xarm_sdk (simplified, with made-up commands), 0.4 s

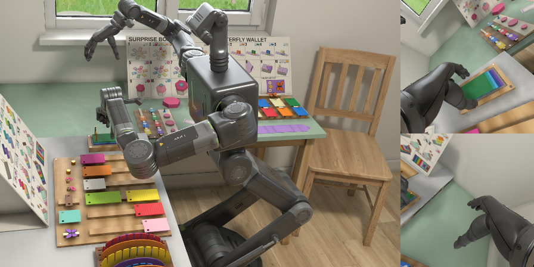R 368 -430 255, 0 0 -100, 100 0 0, 96, tips 15 -12 123, 21 106 124, 4 106 125, -13 107 122, -28 104 102. L 379 -185 62, 0 -2 -100, 7 100 -2, 67, tips 15 -6 125, 24 -87 126, 7 -88 126, -10 -40 66, -21 -39 59. Base. Camera 711 1493 1060, -33 -80 -50, -94 33 10
right.set_servo_cartesian([368.1, -429.8, 254.6, -179.8, -0.1, 89.9])
right.set_gripper_position(850)
right.move_thumb(15.0, -12.0, 123.1)
right.move_index(21.1, 105.6, 124.2)
right.move_middle(4.0, 106.3, 125.3)
right.move_ring(-12.5, 106.7, 121.6)
right.move_little(-28.1, 104.4, 102.2)
left.set_servo_cartesian([378.5, -184.6, 61.5, -178.9, 0.4, 175.8])
left.set_gripper_position(592)
left.move_thumb(15.2, -5.8, 124.5)
left.move_index(24.0, -87.3, 125.8)
left.move_middle(6.8, -87.9, 125.7)
left.move_ring(-9.8, -40.0, 65.8)
left.move_little(-21.1, -39.2, 59.1)
base.move(0.0, 0.0, 0.0)

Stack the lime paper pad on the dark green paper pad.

right.set_servo_cartesian([368.2, -429.1, 254.8, -179.8, -0.1, 89.9])
left.set_servo_cartesian([396.5, -105.4, 83.9, -178.9, 0.3, 175.8])
left.set_gripper_position(539)
left.move_thumb(15.2, -10.8, 124.5)
left.move_index(23.5, -86.3, 125.8)
left.move_middle(6.3, -84.9, 125.2)
left.move_ring(-9.8, -39.9, 65.7)
left.move_little(-21.1, -39.2, 60.0)
base.move(-0.1, 0.1, 0.0)
